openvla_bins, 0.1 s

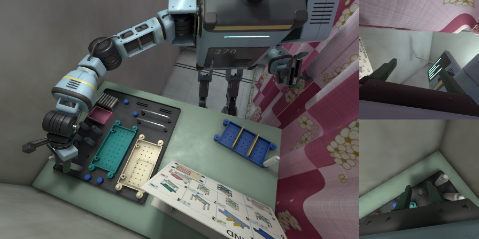R -440 172 634, -35 77 54, -78 -56 30, 40. L 481 -197 665, -28 12 -95, 8 -99 -15, 110. Base. Camera 741, -3 -46 -89

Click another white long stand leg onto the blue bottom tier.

128 133 138 128 128 128 92 128 128 128 128 128 128 255 128 128 128
